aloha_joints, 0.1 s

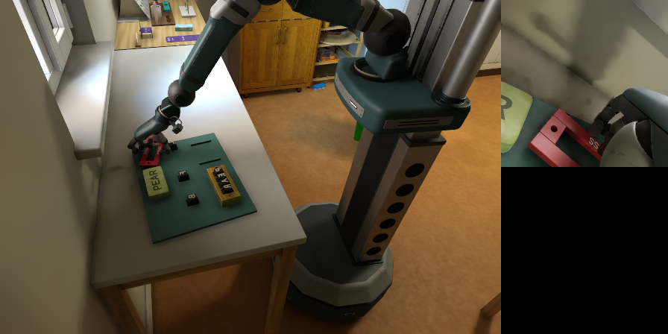R joints 2 63 84 -4 4, 720 -6 820, 1 5 -100, 100 -10 0, 30, tips 16 16 107, 16 79 108, 6 44 68. Torso joints 702. Camera 542 796 1479, -12 -73 -67, -99 14 3
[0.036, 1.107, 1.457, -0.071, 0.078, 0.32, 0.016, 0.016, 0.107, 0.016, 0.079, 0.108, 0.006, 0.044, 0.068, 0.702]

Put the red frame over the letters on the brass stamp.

[0.036, 1.058, 1.486, -0.050, 0.077, 0.16, 0.016, 0.021, 0.107, 0.017, 0.073, 0.107, 0.006, 0.044, 0.066, 0.702]
